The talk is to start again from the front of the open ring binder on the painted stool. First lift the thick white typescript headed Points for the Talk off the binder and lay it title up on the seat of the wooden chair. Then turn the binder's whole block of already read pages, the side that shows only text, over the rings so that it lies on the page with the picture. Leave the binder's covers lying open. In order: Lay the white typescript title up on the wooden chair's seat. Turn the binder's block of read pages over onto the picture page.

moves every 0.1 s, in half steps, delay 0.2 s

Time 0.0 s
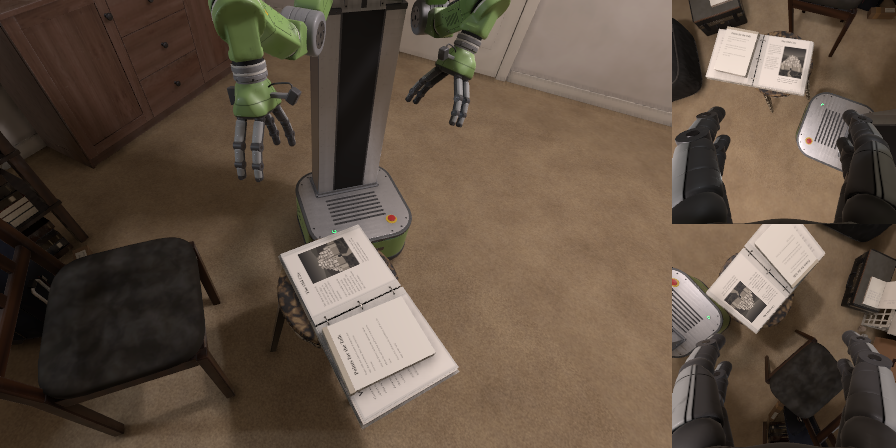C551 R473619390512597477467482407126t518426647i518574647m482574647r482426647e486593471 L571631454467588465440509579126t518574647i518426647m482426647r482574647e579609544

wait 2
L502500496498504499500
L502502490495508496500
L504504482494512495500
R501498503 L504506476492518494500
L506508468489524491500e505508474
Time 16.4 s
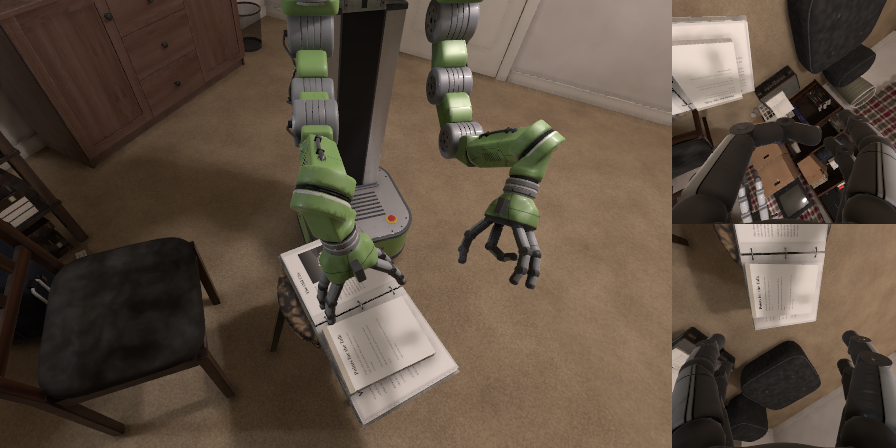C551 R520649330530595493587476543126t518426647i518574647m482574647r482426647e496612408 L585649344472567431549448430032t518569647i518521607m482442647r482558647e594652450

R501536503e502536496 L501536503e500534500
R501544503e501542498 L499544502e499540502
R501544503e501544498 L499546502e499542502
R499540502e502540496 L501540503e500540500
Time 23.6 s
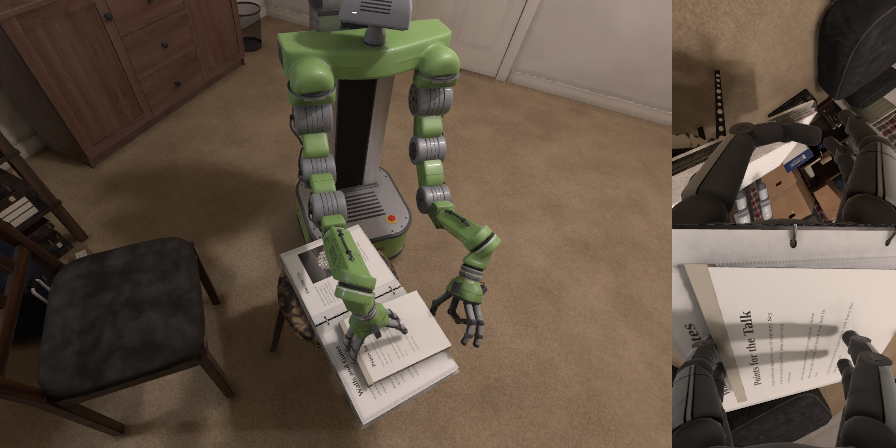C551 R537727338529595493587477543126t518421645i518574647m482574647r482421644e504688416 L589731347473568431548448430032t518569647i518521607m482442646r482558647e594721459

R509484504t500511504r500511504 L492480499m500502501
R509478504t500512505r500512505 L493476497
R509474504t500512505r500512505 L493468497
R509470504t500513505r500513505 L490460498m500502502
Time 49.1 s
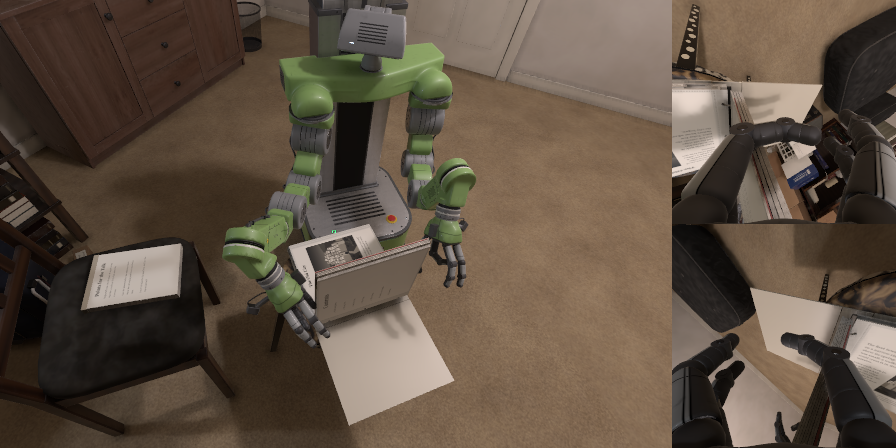C551 R495699339555578471473550582046t518442647i518505645m482554648r482442647e475693421 L573700376490582443553456427032t518569647i518521607m482467650r482558647e582711457

R504516541m500512499 L452512538
R504522539505508494500m500516497 L454518534
R507526538507508494500m500516497e508520541 L456522531
R506530536m500515496 L457526527500498509500
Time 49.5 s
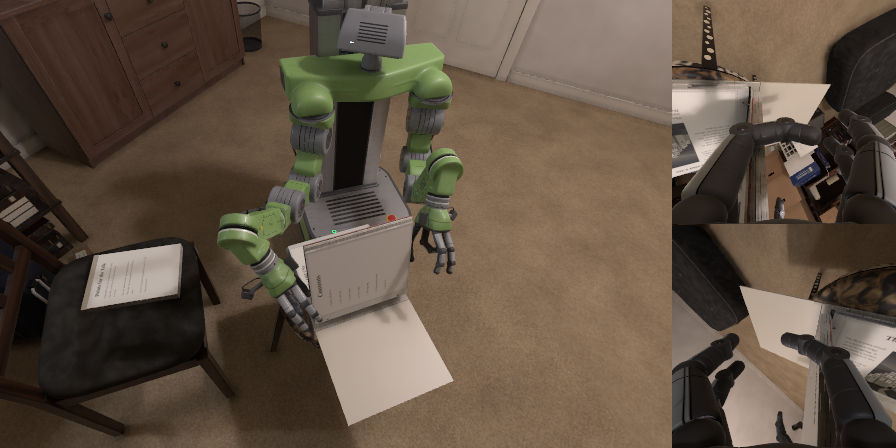C551 R490701349555579471473549583046t518442647i518505645m482557647r482442647e474696428 L568702386489581443553456428032t518569647i518521607m482469649r482558647e580715465

R509526533504510491500m500501500 L459522528
R509522533507512490500m500487504 L463520529
R508522530 L466520527500498511500
R511526525509514491500 L468522523
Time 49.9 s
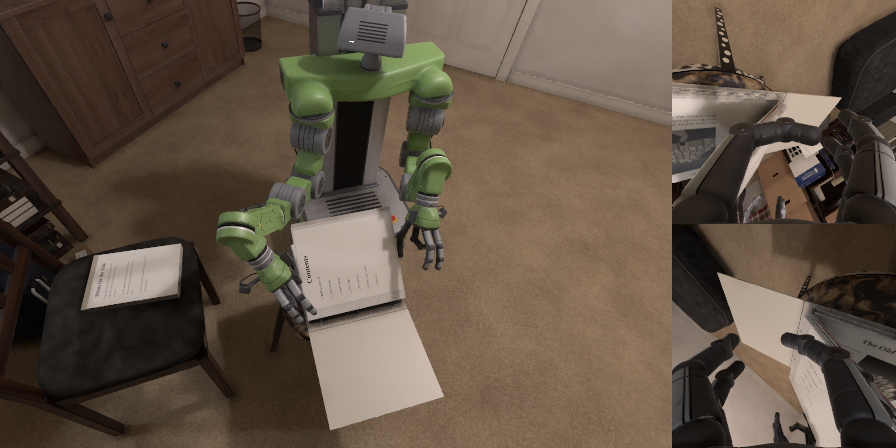C551 R487707355554580473470548583046t518442647i518505645m482580639r482442647e474699434 L565708391490582443553456427032t518569647i518521607m482464651r482558647e578721471

R513528521 L470522519
R512528518 L468522517500496511500
R512528516506516492500 L470522513
R515526515 L474520510500496511500
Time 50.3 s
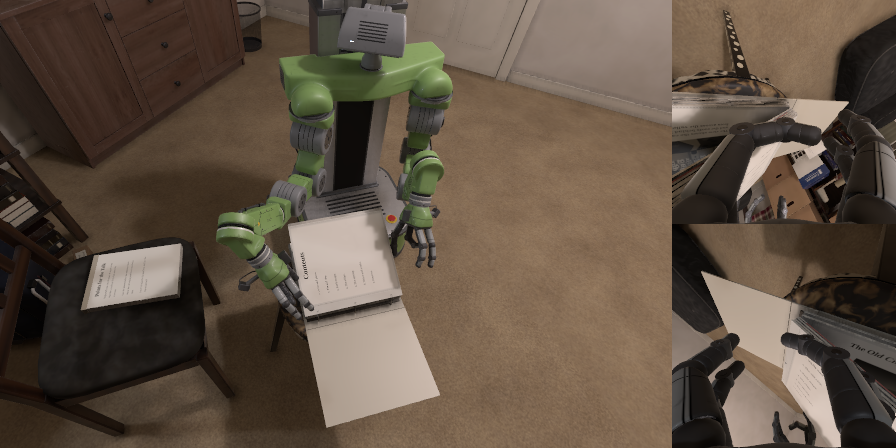C551 R485713360554581475469546583046t518443647i518505645m482579640r482442647e474702438 L562714396489582444552457427032t518569647i518521607m482464651r482558647e578726476

R517524512m500485505 L474518508
R517522510507516490500 L474514508500496511500
R516520509 L473512506
R518518508 L475510502
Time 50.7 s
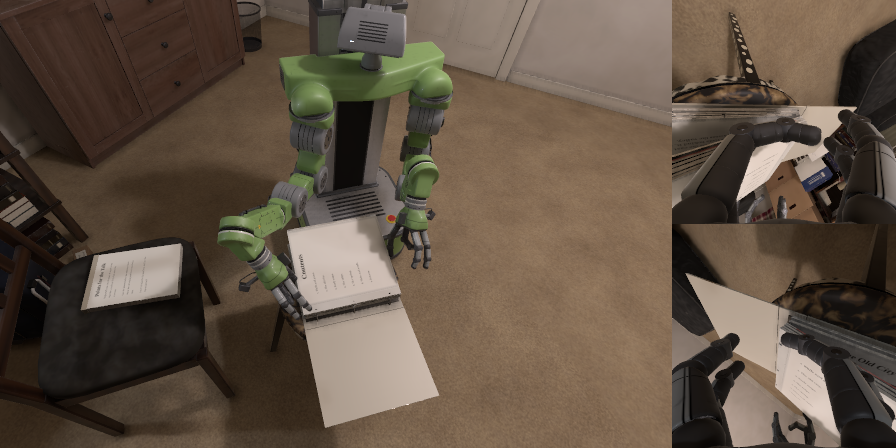C551 R484719362553582477469544584046t518442647i518505645m482577640r482442647e474705440 L561721399489583445552457426032t518569647i518521607m482463651r482558647e578730479

R519516506 L477508503
R520512505 L478502501499496513500
R520510505 L478500501
R519506502504516491500 L480498500
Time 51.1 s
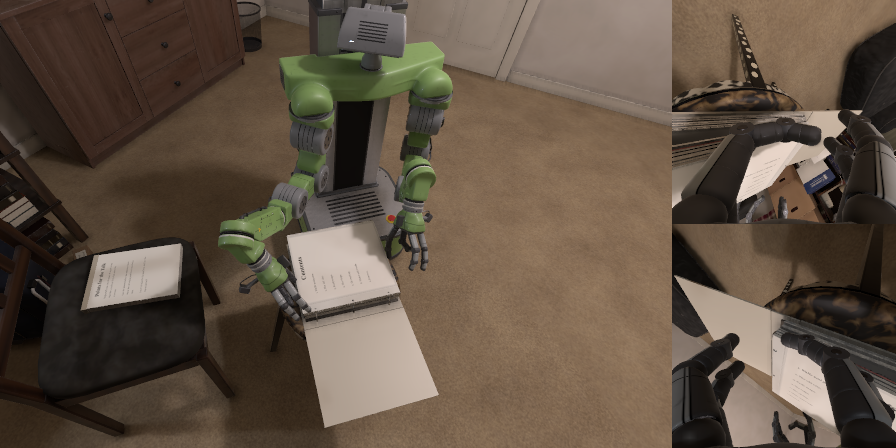C551 R483723363553582478468543584046t518442647i518505645m482576640r482442647e474708441 L561724400489583445552458426032t518569647i518521607m482463651r482558647e578733480

R515504500 L484496502
R508502497 L491494505
R499500493m500488504 L500492509
R486498487m500489504 L514492513
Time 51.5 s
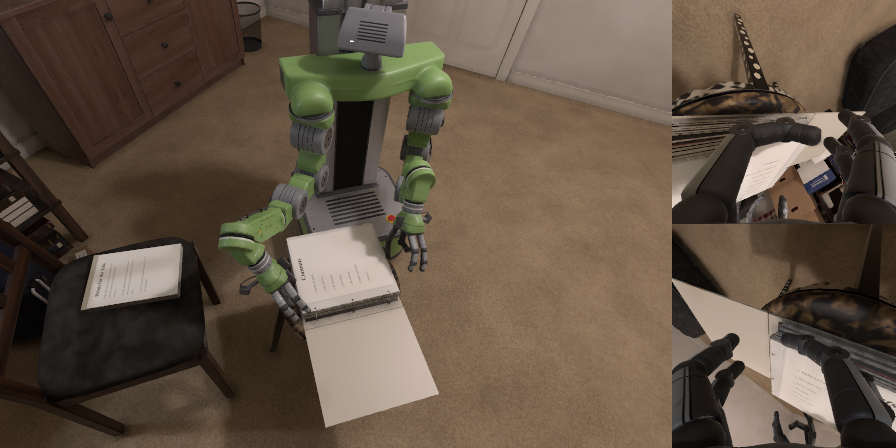C551 R483724363553582478469543585046t518442647i518505645m482577640r482442647e474708441 L561725400488583445553459426032t518569647i518521607m482459651r482558647e578734481

R477496488m500492503 L524494515
R482498492 L519500511
hold
L502498501
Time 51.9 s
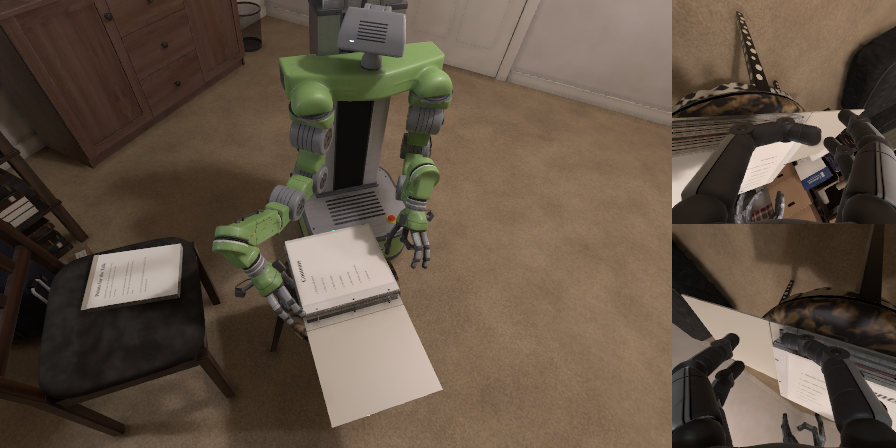C551 R480724360554580476475543587046t518442647i518505645m482567644r482442647e472708439 L564724403486582444555460427032t518569647i518521607m482447650r482558647e580734484

R501498503500502500500 L502498501
hold
hold
R501496498
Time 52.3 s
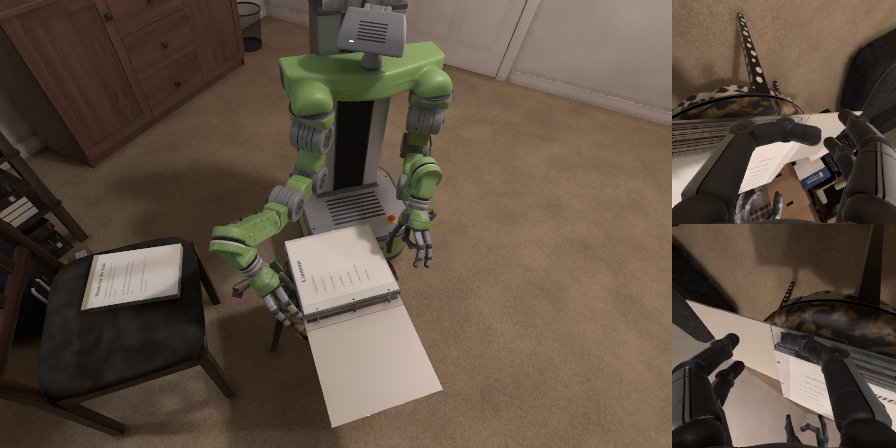C551 R479724360554580475476543587046t518442647i518505645m482567644r482442647e472709439 L564724403486582444556460427032t518569647i518521607m482447650r482558647e581734484

hold
hold
R501498498t500503500i500504501m500494501r500506500 L503496499t500499500i500498504m500498499
R497490488t500505500i500547502m500486502r500505499 L512490492t500495500i500449539m500490496r500506500
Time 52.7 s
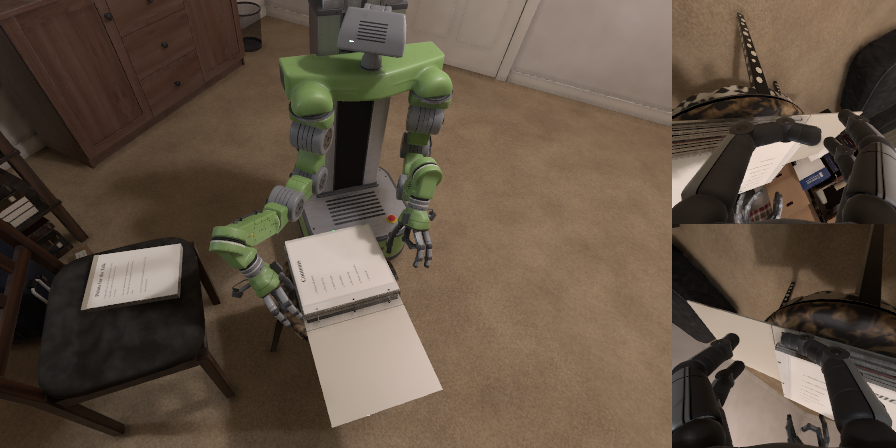C551 R479724360554580475476543587046t518442647i518505645m482567644r482442647e472708439 L564724403486582444556460427032t518569647i518521607m482447650r482558647e581734484

R494480475t500498500i500554502m500493502r500498500 L523480484t500501500i500415540m500485496r500511500
R493464466t500490500i500550500m500503502r500489500 L528466477t500507500i500419529m500482497r500515500
R495454463t500487501i500532498m500512501r500484500 L528454471i500443503m500487499
R499444462t500488500i500521498m500514500r500484499 L524446471i500474496
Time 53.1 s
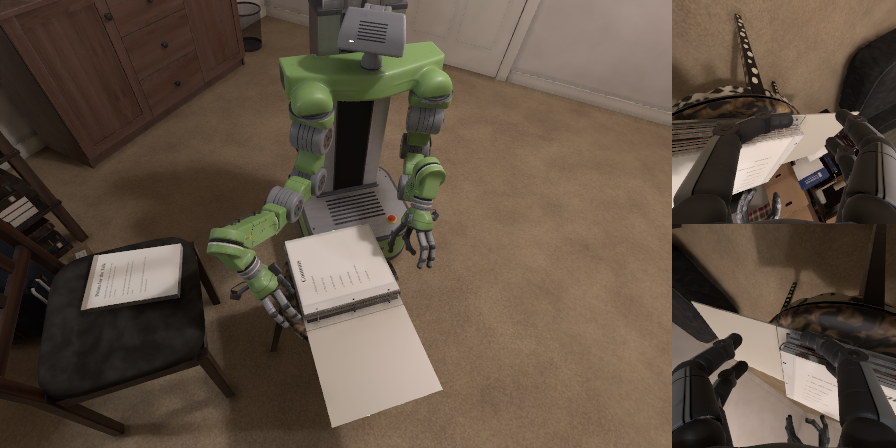C551 R478721356554580476476543587087t518444647i518546649m482558646r482444647e470704434 L567721400486582445556460427086t518568647i518465649m482436647r482566647e582730480

R502440466t500492501r500489500 L519442471i500489497
R502444470t500493500m500505500r500495500 L516444474
R503450473t500496499 L515450476
R502456477t500499499 L513456480
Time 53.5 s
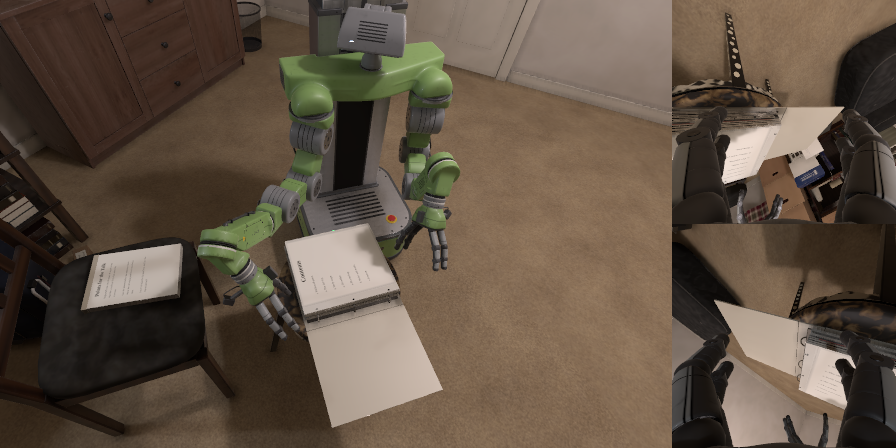C551 R478710348554580476476542587126t519428647i518573646m482573646r482426646e468693426 L572710393486582445556461427126t518574647i518427647m482426647r482574647e584719473

R502462481 L511464485
R502470486 L509472489
R502478490 L509478491
R502486496 L504486495
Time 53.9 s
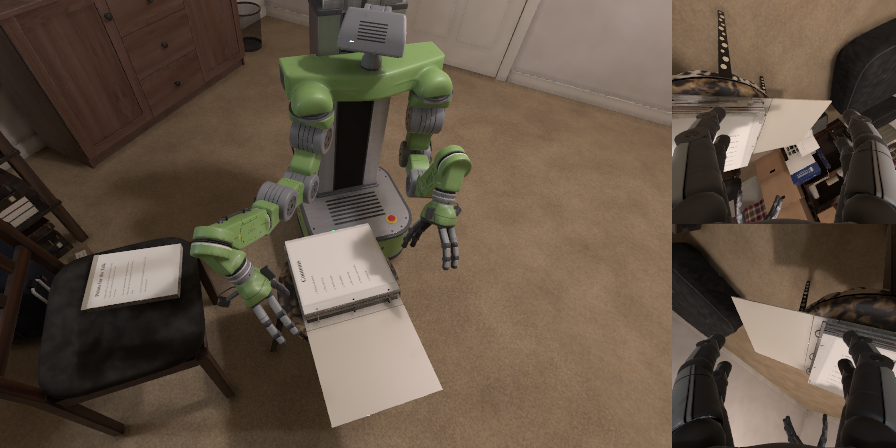C551 R478701342554580476476542587126t519426647i518574646m482574647r482426647e468686421 L575701389486582445556460427126t518574647i518426647m482426647r482574647e585712468

hold
hold
hold
hold
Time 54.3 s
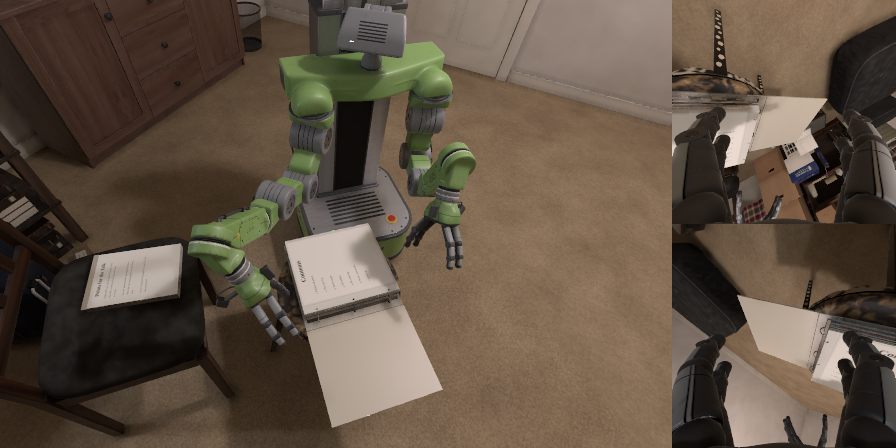C551 R479699341554580475476543587126t519426647i518574646m482574647r482426647e468685421 L575699388486582444556460427126t518574647i518426647m482426647r482574647e585710468

Le499490508
Re501502498 Le499490513
hold
hold
hold
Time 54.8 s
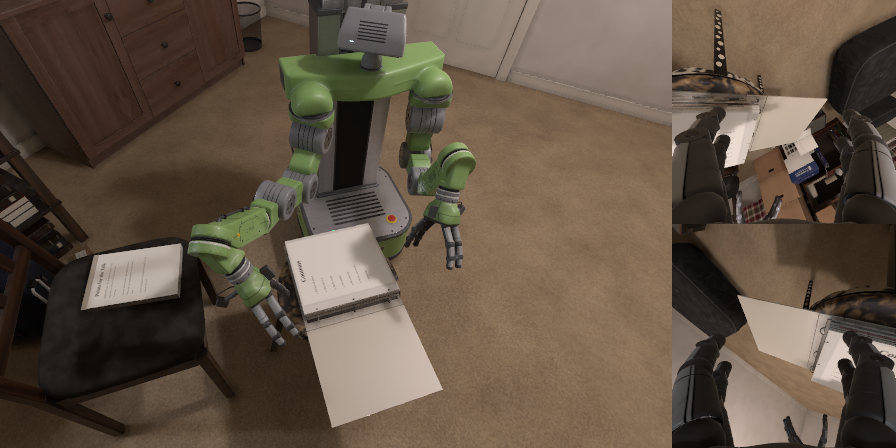C551 R479699341554580475476543587126t519426647i518574646m482574647r482426647e468685421 L575699388486582444556460427126t518574647i518426646m482426647r482574647e585709469

R500498500
hold
hold
R501498503
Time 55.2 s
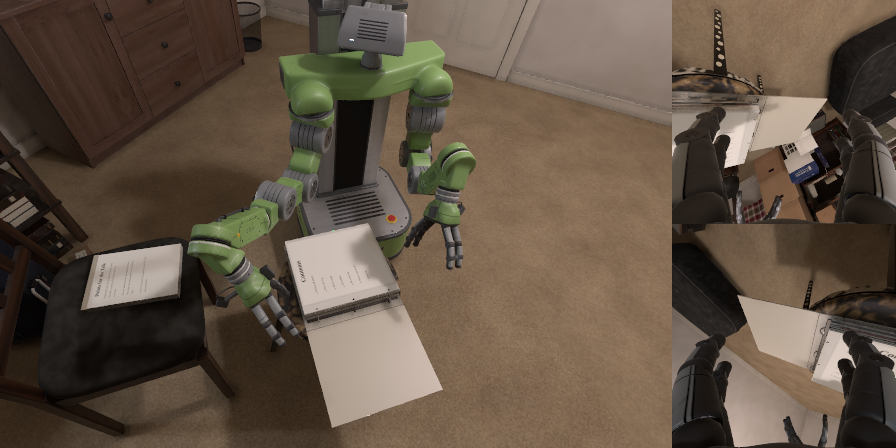C551 R478699341554580475476543587126t519426647i518574646m482574647r482426647e468685421 L575699388486582444556460427126t518574647i518426646m482426647r482574647e585709469

hold
hold
hold
hold
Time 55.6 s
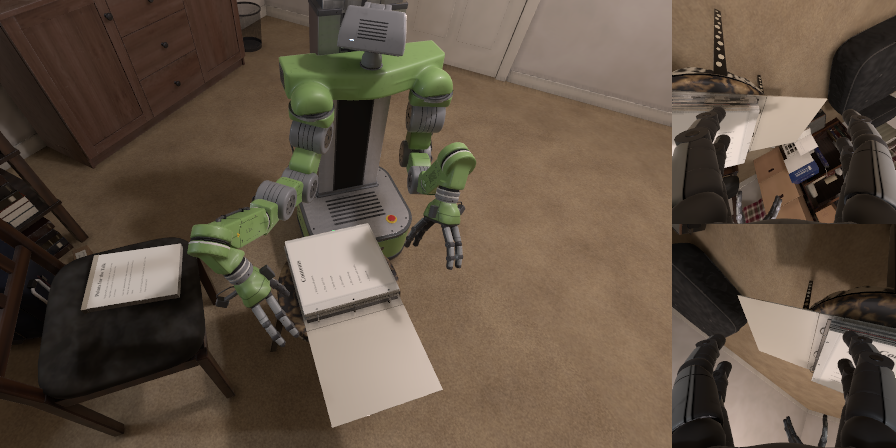C551 R478699341554580475476543587126t519426647i518574646m482574647r482426647e468685421 L575699388486582444556460427126t518574647i518426646m482426647r482574647e585709469

done
